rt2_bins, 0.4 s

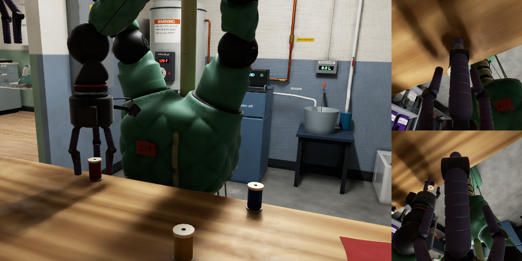R 531 -173 1172, 0 0 -100, 0 -100 0, 102. L 476 3 931, -1 0 -100, 0 -100 0, 57. Camera 1004 427 1166, -91 -35 -23, -36 93 2

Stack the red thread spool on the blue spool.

0 128 128 128 128 128 128 0 128 128 126 128 127 128 202
